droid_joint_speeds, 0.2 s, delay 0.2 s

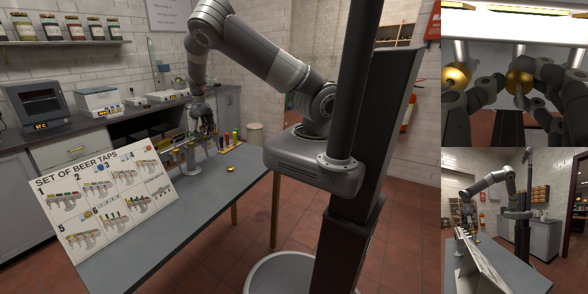R joints -55 51 -66 108 35 71 30, 581 57 1011, 1 -1 -100, 9 -100 1, 33, tips 0 -23 175, 30 9 173, 0 33 179, -30 10 173. Torso joints 845. Base. Camera -190 668 1392, 66 -62 -42, -70 -71 -6

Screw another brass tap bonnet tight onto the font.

[-0.14, 0.42, -0.39, 0.00, 0.24, 0.45, 1.56, 0.88, 0.000, 0.000, 0.000, 0.000, 0.000, 0.000, 0.000, 0.000, 0.000, 0.000, -0.005, 0.000, 0.000, 0.000, 0.000, 0.00]
